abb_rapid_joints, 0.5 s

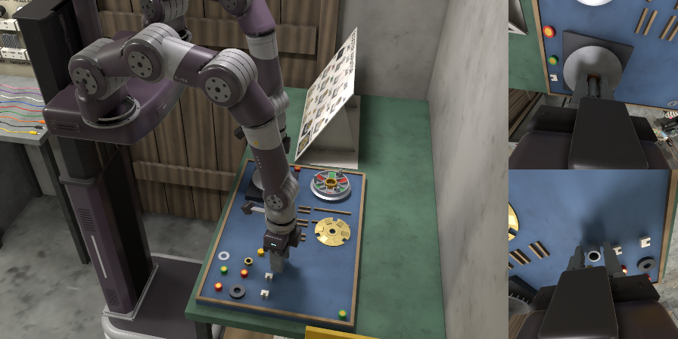R joints 12 66 19 79 0 16 -3, 470 -274 893, 0 0 -100, -17 -99 0, 37. L joints -29 55 23 90 0 12 29, 398 -1 933, 0 0 -100, 0 -100 0, 23. Torso joints 898. Base. Camera 601 -1057 1849, -18 74 -65, 98 22 -2
T_ROB_R: MoveAbsJ [11.8,65.5,19.1,79.0,0.4,16.1,-2.5], vmax, fine, tool0;
T_ROB_R: g_MoveTo 36.9;
T_ROB_L: MoveAbsJ [-29.3,54.7,22.5,90.1,0.5,12.5,29.1], vmax, fine, tool0;
T_ROB_L: g_MoveTo 23.0;
Set_torso [898.0];
Set_base [0.0,0.0,0.0];

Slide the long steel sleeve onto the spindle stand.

T_ROB_R: MoveAbsJ [11.8,64.6,19.0,79.6,0.6,16.6,-2.8], vmax, fine, tool0;
T_ROB_R: g_MoveTo 17.9;
T_ROB_L: MoveAbsJ [-29.4,54.8,22.6,90.1,0.4,12.4,29.3], vmax, fine, tool0;
T_ROB_L: g_MoveTo 38.0;
